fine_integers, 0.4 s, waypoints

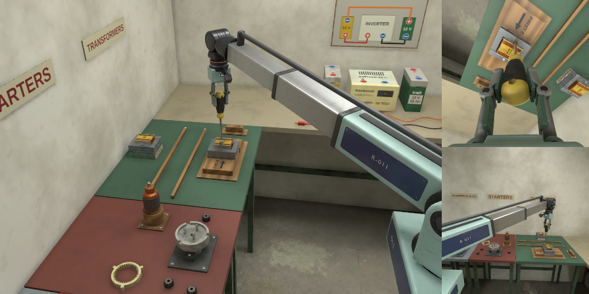R 679 -647 283, 0 0 -100, 84 54 0, 33. Base. Camera 388 666 890, 19 -84 -51, -98 -20 -3
67880,-64703,28346,14995,27604,52,3258,0,0,0

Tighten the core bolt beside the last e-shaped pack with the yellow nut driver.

67893,-64715,27209,14994,27601,53,21,9,0,0
